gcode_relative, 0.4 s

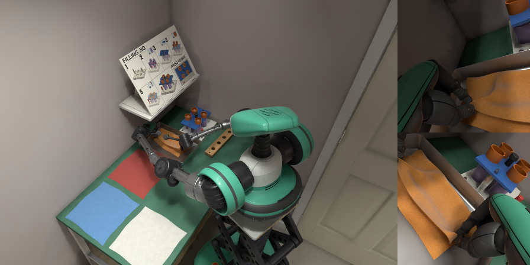R 542 35 46, 15 6 -99, 69 -72 6, 0, tips 13 40 125, 17 52 126, 6 45 63, -10 43 56, -22 42 51. L 718 95 52, 8 -33 -94, -68 67 -29, 0, tips 16 -38 125, 18 -53 126, 6 -45 63, -11 -43 56, -22 -42 51. Base. Camera -395 659 1273, 56 -44 -70, -61 -79 1

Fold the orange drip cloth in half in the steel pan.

T1 G91 G1 X0.0 Y0.0 Z0.0 A0.0 B0.0 C0.0 S0.1
